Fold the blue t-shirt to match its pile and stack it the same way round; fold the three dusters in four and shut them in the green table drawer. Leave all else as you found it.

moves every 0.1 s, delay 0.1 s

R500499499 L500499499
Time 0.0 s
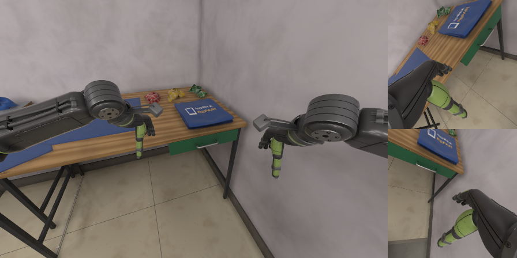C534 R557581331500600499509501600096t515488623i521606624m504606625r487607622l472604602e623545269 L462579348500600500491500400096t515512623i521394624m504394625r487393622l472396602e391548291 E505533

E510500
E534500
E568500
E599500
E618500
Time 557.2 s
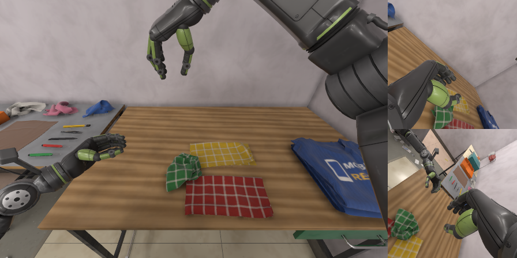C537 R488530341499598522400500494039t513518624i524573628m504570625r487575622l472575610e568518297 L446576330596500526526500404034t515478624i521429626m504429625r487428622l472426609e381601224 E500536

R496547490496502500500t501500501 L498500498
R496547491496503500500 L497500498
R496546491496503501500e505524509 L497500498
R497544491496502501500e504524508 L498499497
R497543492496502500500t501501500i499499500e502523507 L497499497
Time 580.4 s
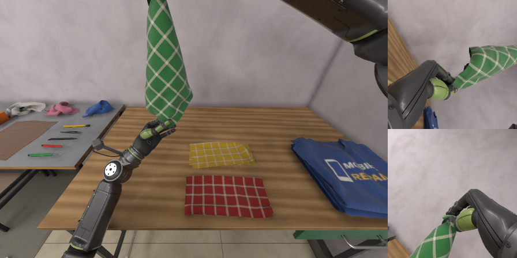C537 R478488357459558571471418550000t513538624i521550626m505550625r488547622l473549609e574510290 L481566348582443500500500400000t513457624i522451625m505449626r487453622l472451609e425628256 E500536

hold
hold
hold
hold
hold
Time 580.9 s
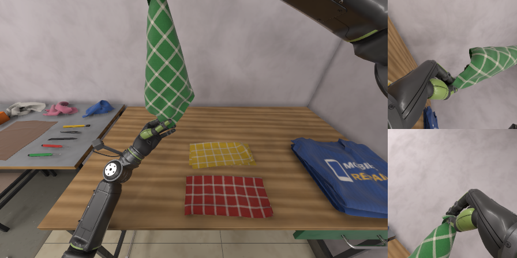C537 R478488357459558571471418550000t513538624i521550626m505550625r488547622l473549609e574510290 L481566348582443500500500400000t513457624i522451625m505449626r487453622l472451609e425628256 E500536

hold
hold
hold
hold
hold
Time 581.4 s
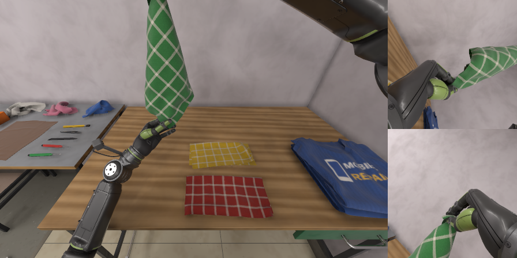C537 R478488357459558571471418550000t513538624i521550626m505550625r488547622l473549609e574510290 L481566348582443500500500400000t513457624i522451625m505449626r487453622l472451609e425628256 E500536

hold
hold
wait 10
R508502498 L497496499501500503500
R515505498499500500500 L492491500502500507500
R524508498498500499500 L488485500504500511500
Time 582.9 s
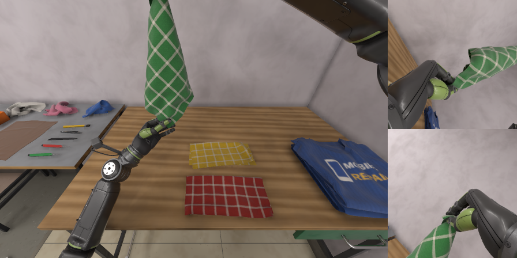C537 R480488357459558571471418550000t513538624i521550626m505550625r488547622l473549609e575511290 L480565348584445499500501400000t513456624i522451625m505449627r487453622l472451609e424628256 E500536

R529510498498500498500 L485481501506501514500
R530512498498500499500e523511498 L483479502506501516500
R529514498498500499500 L483479502506501517500
R527514498497500499500 L484478501506501516500
R525515498497500499500 L484477501506501516500
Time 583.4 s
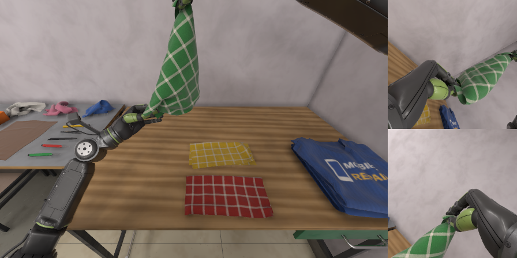C537 R494494357460561568470421553000t513538624i521550626m505550625r488547622l473549609e588514287 L472555349595470493496511401000t513455624i522451625m505448627r487453622l472451609e407616264 E500536

R522516498497500499500 L484477501506501516500
R521517498497500499500 L484476501506501516500
R520518498495498500500 L483475501506501515500
R519520498494497501500 L482474501507500515500
R519522498493497502500e515515498 L482473501508500515500
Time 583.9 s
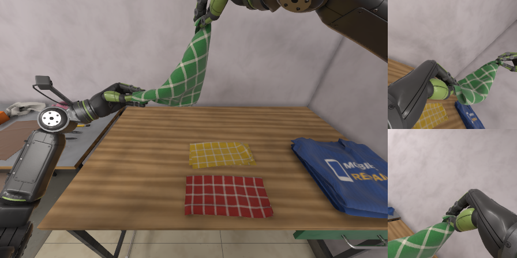C537 R506503356460566563468425558000t513538624i521550626m505550625r488547622l473549609e599520285 L464544351599500489490520403000t513455624i522451625m505448627r487453622l472451609e396599272 E500536

R518523498493497502500 L482472501508500515500
R517524498493498502500 L483472500507500515500
R516525497493498503500 L484473500507500516500
R513526497494497503500 L486473501508500516500
R510526498494497502500 L490474501508500515500
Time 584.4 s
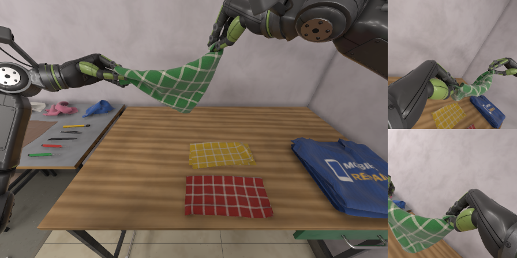C537 R514516356454572552469432566000t513538624i521550626m505550625r488547622l473549609e608528281 L454530352595530491482530406000t512455624i522451625m505448627r487453622l472451609e392581279 E500536

R506527498492497503500 L494475499507500515500
R504527498492497504500 L498476499507499515500
R499528498491498506500e501514505 L500477499508499515500
R496529498490498507500e499513506 L502477499509499515500
R493529498489498507500 L502478499509500514500
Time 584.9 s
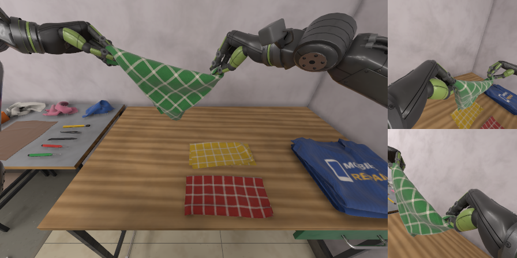C537 R516531355446574539470439574000t513538624i521550626m505550625r488547622l473549609e613536280 L451518353583556497473536411000t512455624i522451625m505448627r487453622l472451609e394563286 E500536

R490530499489498508500 L502479499509500514500
R487530499489498508500 L502480499508499515500
R486530498489498507500t508541477 L502482498508499515500
R486529498489498508500 L502485497509499515500
R485528498489499508500 L502488497509500514500
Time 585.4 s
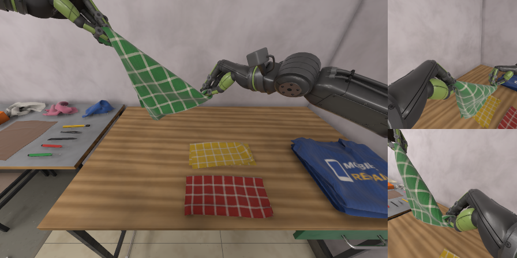C537 R509546354434572522475452584000t513538624i521550626m505550625r488547622l473549609e612543283 L451508354564576508462541417000t512455624i522451625m505448627r487453622l472451609e398547289 E500536

R484526498489500509500 L503490498508501513500
R482525498488501510500e487516514 L503493498507501512500
R481525498488502511500e486517514 L505495497507502510500
R479524497488503511500 L507496497508503510500
R476522497488503511500 L508496497508503510500
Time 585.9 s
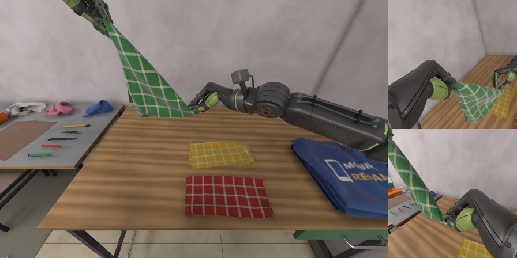C537 R499560354422562508484468593000t513538624i521551626m505550625r488547622l473549609e609552288 L453504354546587519451543424000t512455624i522451625m505448627r487453622l472451609e402538290 E500536

R475521497488502511500 L508496497507502510500
R479517497490502509500 L507498497505502508500
R485512497493502507500 L506500497504501506500
R492506498
R497503498499500501500 L502500498501500501500
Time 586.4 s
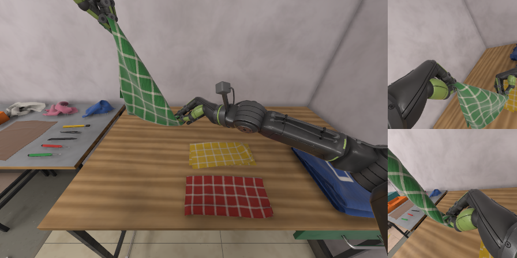C537 R488568353413549501492483598000t513538624i521551626m505550625r488547622l473549609e602563293 L455503354534590527442542430000t512455624i522451625m505448627r487453622l472451609e404535290 E500536

L501500498
hold
hold
hold
hold
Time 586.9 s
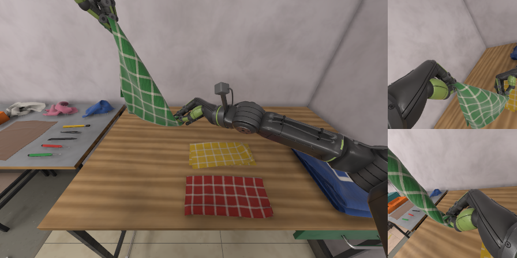C537 R488568353413549501492483598000t513538624i521551626m505550625r488547622l473549609e601564294 L455503354534590527442542430000t512455624i522451625m505448627r487453622l472451609e404535291 E500536

hold
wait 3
Rt507536481i497479489m499492495r500502500l499502500
Rt504517492i499498498m499504498r499511501l498508501
Rt502492500i499513501m499516501r499523502l499519501
Rt502483501i499518500m500519501r500516500l500520500
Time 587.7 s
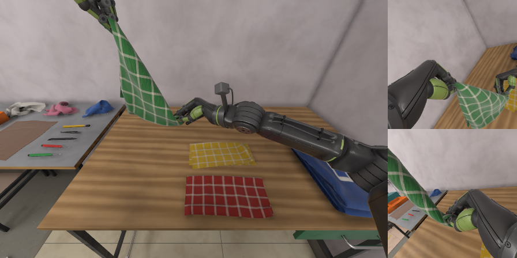C537 R488568353413549501492483598000t513541623i522554626m504554624r487554623l471554610e601564294 L455503354534590527442542430000t512455624i522451625m505448627r487453622l472451609e404535290 E500536

Rt502478502i499520499m500517501r501508499
Rt500487501i500511499m500508500r501506498l501507499
Rt500496500i500503500l501504499
hold
Rt500501500
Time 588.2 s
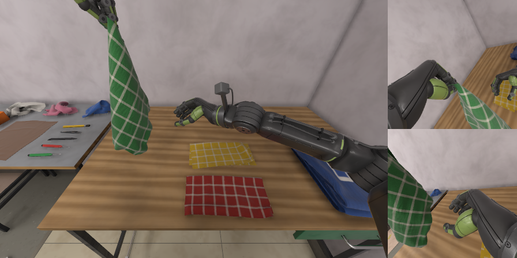C537 R488568353413549501492483598036t515521624i521572626m504572626r488571621l472573609e601564294 L455503354534590527442542430000t512455624i522451625m505448627r487453622l472451609e404535290 E500536

hold
hold
hold
hold
hold
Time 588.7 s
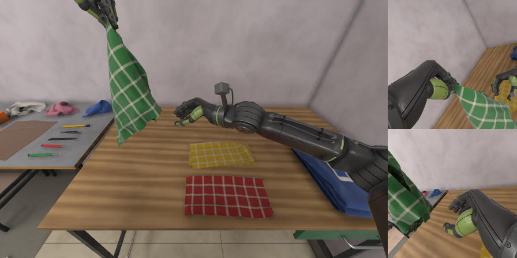C537 R488568353413549501492483598035t515522624i521572626m504572626r488572621l472574609e601564294 L455503354534590527442542430000t512455624i522451625m505448627r487453622l472451609e404535290 E500536

R502501496500501501500
R507501495499502503500
R513502493498503506500
R517502490497505510500
R519503488496506511500
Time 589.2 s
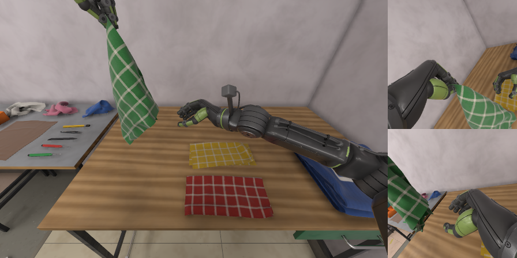C537 R492568352410543504497485599035t515522624i521572626m504572626r488572621l472574609e604567291 L455503354534590527442542430000t512455624i522451625m505448627r487453622l472451609e405535290 E500536

R519502487496506511500
R518502486497506511500
R516503486497506511500
R515503486497506511500
R514503485498506511500
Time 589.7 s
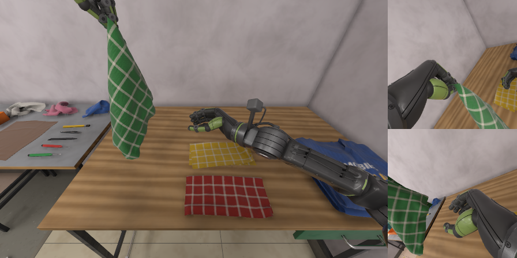C537 R501568346404524513511492599035t515522624i521572626m504572626r488572621l472574609e611580282 L455503354534590527442542430000t512455624i522451625m505448627r487453622l472451609e404535291 E500536

R514503484498507511500e503524483
R513502482498507511500e501524483
R511502484498506510500e499523485
R508502487499505508500e497519489
R504501492499503505500
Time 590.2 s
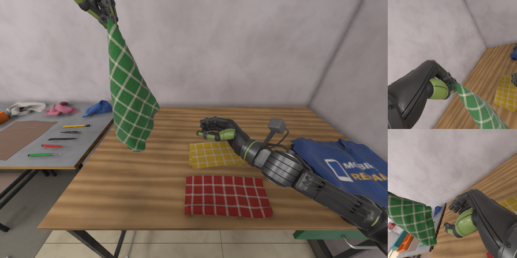C537 R509568339403506524524499597035t515522624i521572626m504572626r488572621l472574609e613593272 L455503354534590527442542430000t512455624i522451625m505448627r487453622l472451609e404535291 E500536

R501501496
hold
R500501498501500500500
hold
R500500498
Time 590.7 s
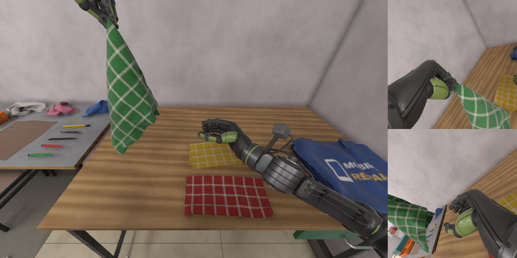C537 R509568338404503526526500597035t515522624i521572626m504572626r488572621l472574609e613596269 L455503354534590527442542430000t512455624i522451625m505448627r487453622l472451609e404535291 E500536

hold
hold
hold
hold
hold
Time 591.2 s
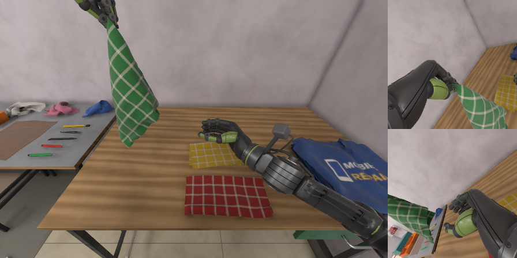C537 R509568338403503526526500597035t515522624i521572626m504572626r488572621l472574609e613596269 L455503354534590527442542430000t512455624i522451625m505448627r487453622l472451609e404535291 E500536

hold
hold
hold
hold
hold
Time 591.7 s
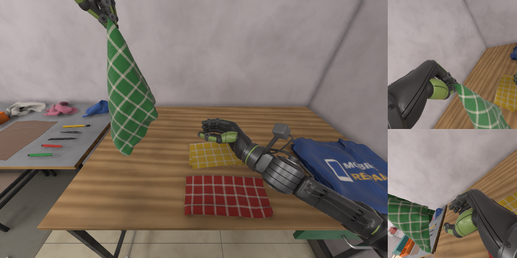C537 R509568338403503526526500597035t515522624i521572626m504572626r488572621l472574609e613596269 L455503354534590527442542430000t512455624i522451625m505448627r487453622l472451609e404535291 E500536

hold
hold
hold
hold
hold
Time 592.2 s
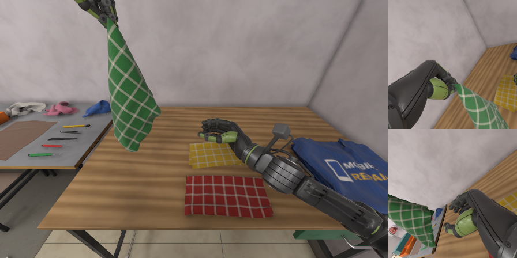C537 R509568338403503526526500597035t515522624i521572626m504572626r488572621l472574609e613596269 L455503354534590527442542430000t512455624i522451625m505448627r487453622l472451609e404535291 E500536

hold
hold
hold
hold
hold
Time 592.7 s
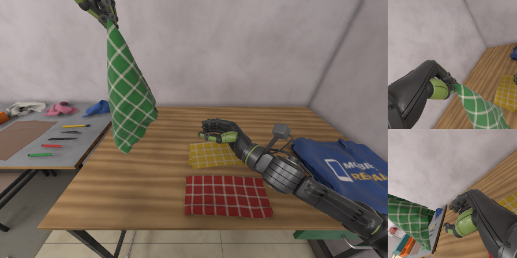C537 R509568338403503526526500597035t515522624i521572626m504572626r488572621l472574609e613596269 L455503354534590527442542430000t512455624i522451625m505448627r487453622l472451609e404535291 E500536

hold
hold
hold
hold
hold
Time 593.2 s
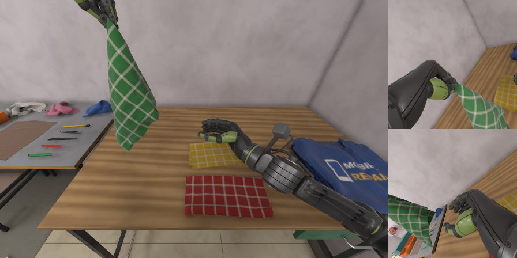C537 R509568338403503526526500597035t515522624i521572626m504572626r488572621l472574609e613596269 L455503354534590527442542430000t512455624i522451625m505448627r487453622l472451609e404535291 E500536

hold
hold
hold
hold
hold
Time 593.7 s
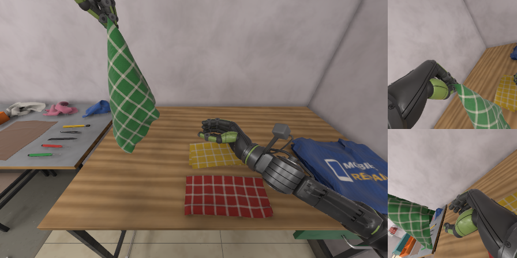C537 R509568338403503526526500597035t515522624i521572626m504572626r488572621l472574609e613596269 L455503354534590527442542430000t512455624i522451625m505448627r487453622l472451609e404535291 E500536

hold
hold
hold
hold
hold
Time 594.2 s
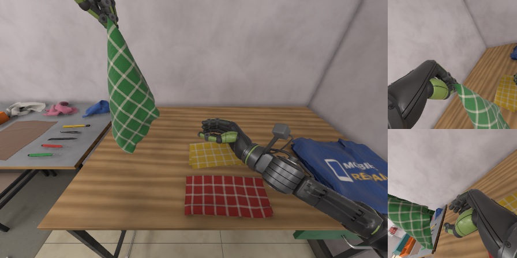C537 R509568338403503526526500597035t515522624i521572626m504572626r488572621l472574609e613596269 L455503354534590527442542430000t512455624i522451625m505448627r487453622l472451609e404535291 E500536

hold
hold
hold
hold
hold
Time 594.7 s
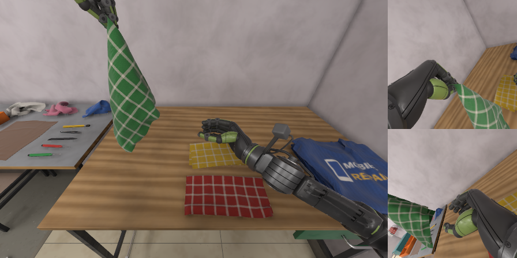C537 R509568338403503526526500597035t515522624i521572626m504572626r488572621l472574609e613596269 L455503354534590527442542430000t512455624i522451625m505448627r487453622l472451609e404535291 E500536

hold
hold
hold
hold
hold
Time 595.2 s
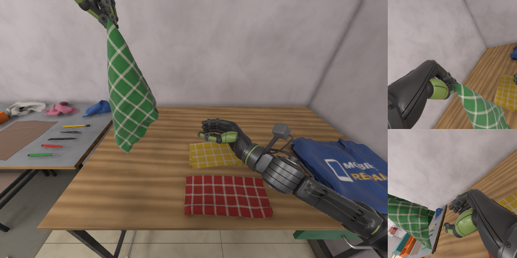C537 R509568338403503526526500597035t515522624i521572626m504572626r488572621l472574609e613596269 L455503354534590527442542430000t512455624i522451625m505448627r487453622l472451609e404535291 E500536

hold
hold
hold
hold
hold
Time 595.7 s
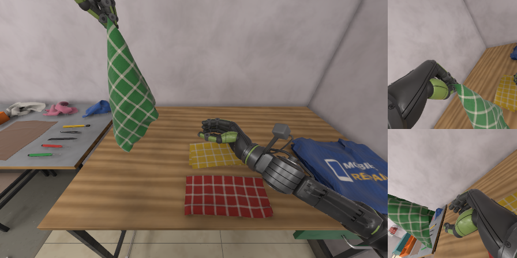C537 R509568338403503526526500597035t515522624i521572626m504572626r488572621l472574609e613596269 L455503354534590527442542430000t512455624i522451625m505448627r487453622l472451609e404535291 E500536

hold
hold
hold
hold
hold
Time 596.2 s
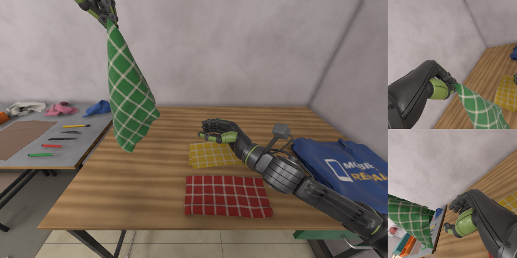C537 R509568338403503526526500597035t515522624i521572626m504572626r488572621l472574609e613596269 L455503354534590527442542430000t512455624i522451625m505448627r487453622l472451609e404535291 E500536

hold
hold
hold
hold
L501501498501503501500
L501501497502505503500
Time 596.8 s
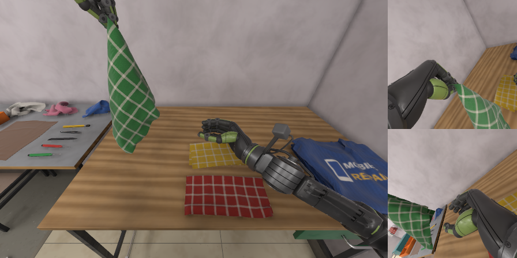C537 R509568338403503526526500597035t515522624i521572626m504572626r488572621l472574609e613596269 L455503354534590527442542431000t512455624i522451625m505448627r487453622l472451609e404535291 E500536

L501501497503508505500
L501500497504510506500
L501500497505510506500
L501501496505511506500
L501501496505511506500
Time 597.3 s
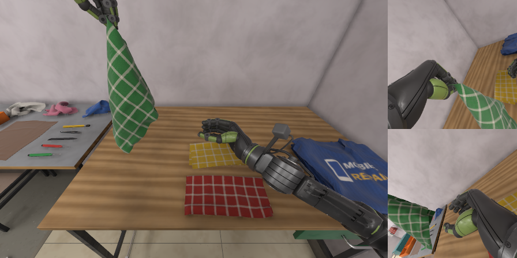C537 R509568338403503526526500597035t515522624i521572626m504572626r488572621l472574609e613596269 L455503354529591528428540444000t512455624i522451625m505448627r487453622l472451609e406533292 E500536

L501501496505511506500
L501501496505511506500
L501501497504510506500
L501501497504510507500
L501501496505511507500
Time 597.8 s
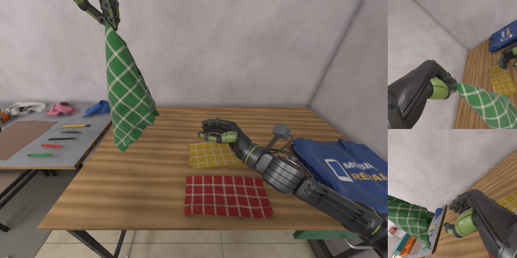C537 R509568338403503526526500597035t515522624i521572626m504572626r488572621l472574609e613596269 L456503353525592530414535463000t512455623i522452625m505448627r487453622l472451609e409531292 E500536

L501501496505511506500
L501502496504511506500
L501502496504511506500
L501501495505511506500
L501501495505511506500
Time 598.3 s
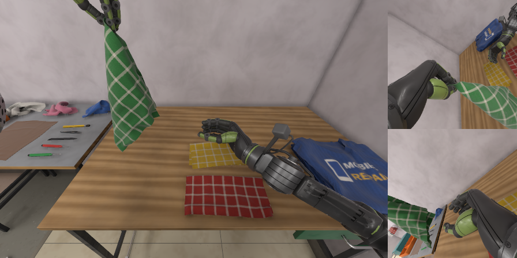C537 R509568338403503526526500597035t515522624i521572626m504572626r488572621l472574609e613596269 L455504352520592533405527484000t512455623i522452625m505448627r487453622l472451609e413527293 E500536

L501502496504511506500
L501502496504510507500
L501502495505510507500
L501502495505511506500
L501503495504511506500
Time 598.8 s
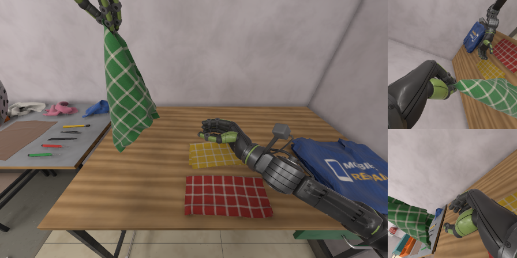C537 R509568338403503526526500597035t515522624i521572626m504572626r488572621l472574609e613596269 L455504352516591538401515505000t512455623i522452625m505448628r487453622l472451609e417523293 E500536

L501503495503509505500
L501502495503506503500
L501502496502503502500
hold
hold
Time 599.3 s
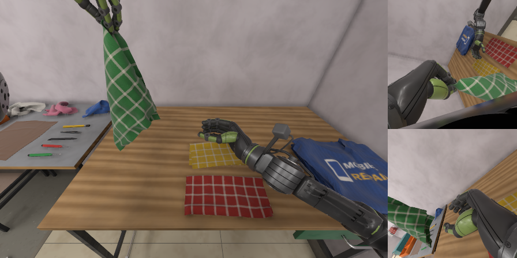C537 R509568338403503526526500597035t515522624i521572626m504572626r488572621l472574609e613596269 L456504351515590540402508517000t512455623i522452625m505447628r487453622l472451609e420520292 E500536

hold
hold
hold
L500503497
hold
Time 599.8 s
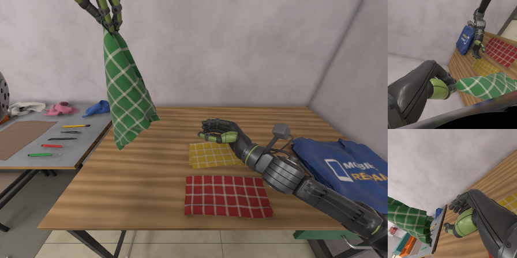C537 R509568338403503526526500597035t515522624i521572626m504572626r488572621l472574609e613596269 L456504351515590540402508517000t512455623i522452625m505447628r487453622l472451609e421520292 E500536

hold
hold
hold
hold
hold
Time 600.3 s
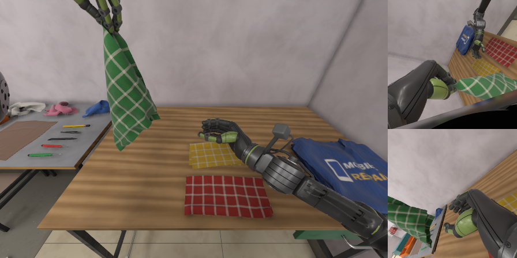C537 R509568338403503526526500597035t515522624i521572626m504572626r488572621l472574609e613596269 L455504351515590540402508517000t512455623i522452625m505447628r487453622l472451609e420520293 E500536

hold
hold
hold
hold
hold
